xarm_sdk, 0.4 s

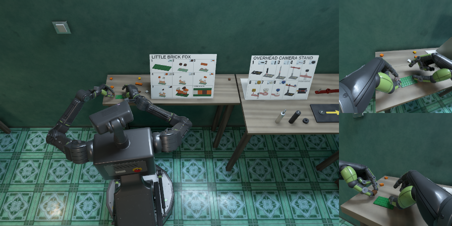R 534 16 813, 43 63 -65, 88 -12 46, 15, tips 15 25 124, 15 68 125, 6 43 74, -10 40 66, -22 39 60. L 528 91 811, -4 -67 -74, -99 10 -4, 4, tips 16 -34 124, 16 -61 125, 7 -45 64, -10 -43 58, -21 -41 52. Base. Camera -515 -149 2108, 54 -8 -84, -14 -99 0
right.set_servo_cartesian([534.4, 16.3, 812.7, 144.3, -37.3, 106.0])
right.set_gripper_position(135)
right.move_thumb(15.2, 25.3, 124.4)
right.move_index(15.4, 67.7, 125.0)
right.move_middle(6.1, 43.3, 74.3)
right.move_ring(-10.0, 40.0, 66.2)
right.move_little(-21.7, 39.3, 59.8)
left.set_servo_cartesian([527.6, 91.2, 811.4, -176.9, -42.4, -97.7])
left.set_gripper_position(32)
left.move_thumb(16.3, -34.0, 124.3)
left.move_index(15.7, -60.6, 125.5)
left.move_middle(6.6, -44.8, 64.5)
left.move_ring(-9.8, -42.6, 57.7)
left.move_little(-21.4, -41.5, 52.3)
base.move(0.0, 0.0, 0.0)

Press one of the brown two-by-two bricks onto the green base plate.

right.set_servo_cartesian([539.3, 23.2, 807.0, 143.8, -37.4, 105.8])
right.set_gripper_position(132)
right.move_thumb(15.3, 25.2, 124.4)
right.move_index(15.2, 68.0, 125.0)
right.move_middle(6.0, 43.7, 74.1)
right.move_ring(-10.0, 40.1, 66.4)
right.move_little(-21.0, 39.3, 59.6)
left.set_servo_cartesian([527.6, 91.3, 811.3, -176.9, -42.4, -97.7])
left.set_gripper_position(0)
left.move_thumb(17.3, -40.3, 123.1)
left.move_index(16.6, -53.9, 123.3)
left.move_middle(6.6, -44.8, 64.7)
left.move_ring(-10.0, -42.8, 56.8)
left.move_little(-21.4, -41.3, 51.8)
base.move(0.0, -0.1, 0.0)
